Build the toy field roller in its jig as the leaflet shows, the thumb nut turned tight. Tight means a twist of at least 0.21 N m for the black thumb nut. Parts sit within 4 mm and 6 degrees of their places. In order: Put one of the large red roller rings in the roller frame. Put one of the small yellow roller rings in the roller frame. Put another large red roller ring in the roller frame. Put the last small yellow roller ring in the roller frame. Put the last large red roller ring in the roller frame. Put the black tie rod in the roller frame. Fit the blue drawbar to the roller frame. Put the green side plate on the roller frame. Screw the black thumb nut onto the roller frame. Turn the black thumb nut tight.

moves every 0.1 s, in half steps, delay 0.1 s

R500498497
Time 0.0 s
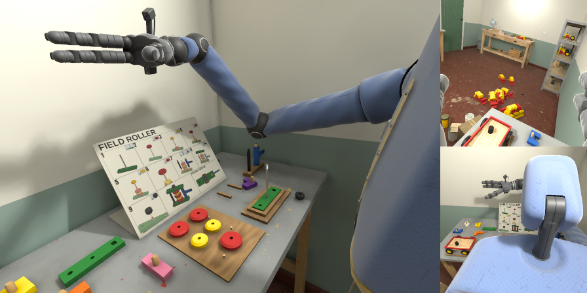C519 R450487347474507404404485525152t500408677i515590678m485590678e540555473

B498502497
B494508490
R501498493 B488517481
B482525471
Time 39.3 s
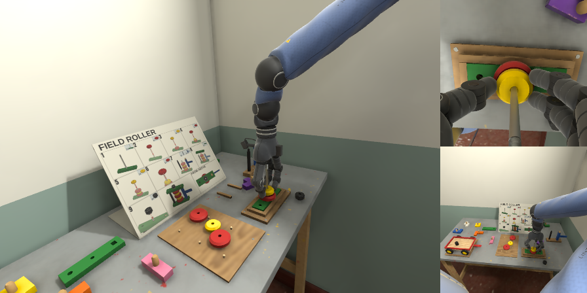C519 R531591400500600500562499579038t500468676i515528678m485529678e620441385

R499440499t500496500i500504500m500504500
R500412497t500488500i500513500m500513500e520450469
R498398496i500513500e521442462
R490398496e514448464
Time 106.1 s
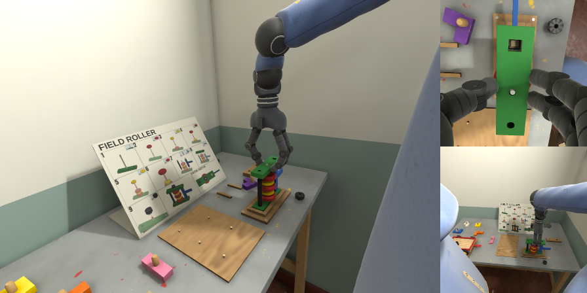C519 R532568401501600500578500438034t500470676i515526678m485527677e629440369

R499500499
R501502499
R501502499e499498499
Re497498500
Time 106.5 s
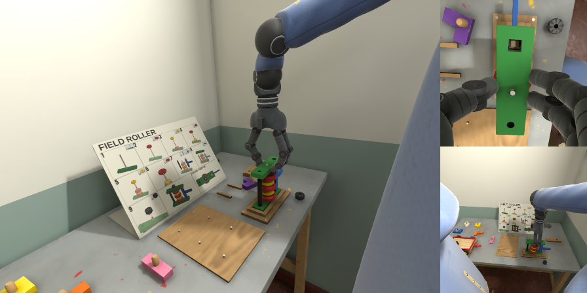C519 R533569401501600500578499438034t500470676i515526678m485527677e629441369

R496500496
hold
R499500499
hold
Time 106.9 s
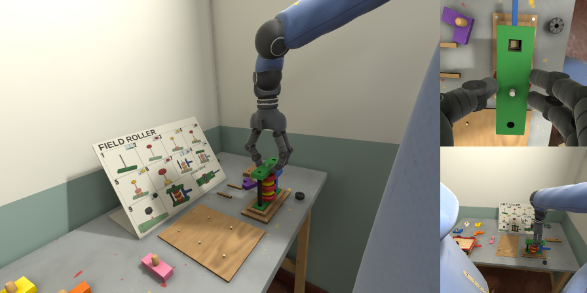C519 R532570401501600500578499438034t500470676i515526678m485527677e629440369

hold
hold
R500504497
R500512497
R499514499
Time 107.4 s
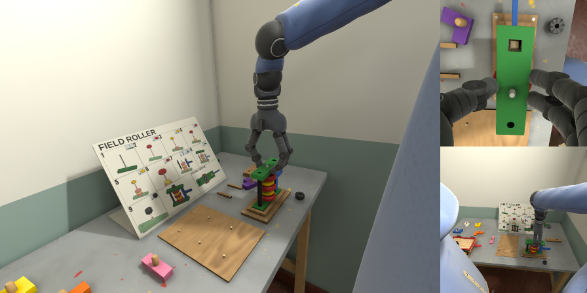C519 R532570401501600500578499438034t500470676i515526678m485527677e629441369

R499512499
hold
R500502497
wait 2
Rt500510497i500491498m500492498
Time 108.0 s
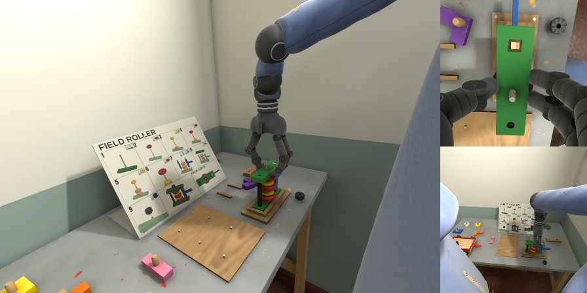C519 R532572401501600500578500438035t500470676i515526678m485527677e628442370

R500500497t500499500i500499500m500499500
Rt500499500i500502500m500501500
R500496497t500498500i500503500m500503500
R500472497t500497500i500504500m500504500
R504448498500496500500
R516446501501480501500t500499500i500504500m500503500
